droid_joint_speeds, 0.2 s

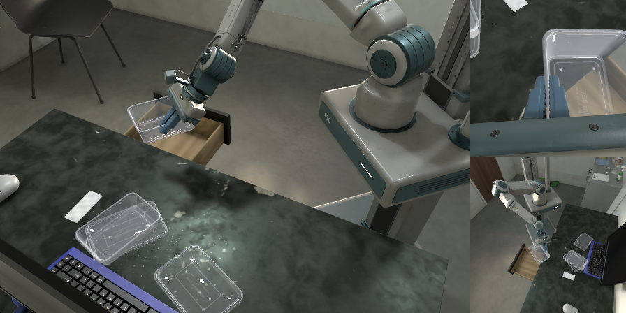R joints 71 62 64 123 -134 35 -110, 595 -159 865, 67 -4 -74, 16 -97 19, 4. Torso joints 516. Camera 641 641 1541, -20 -68 -71, -95 30 -1

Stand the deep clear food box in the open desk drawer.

[0.10, 0.06, -0.04, -0.21, 0.16, 0.25, 0.23, 1.00, 0.004]
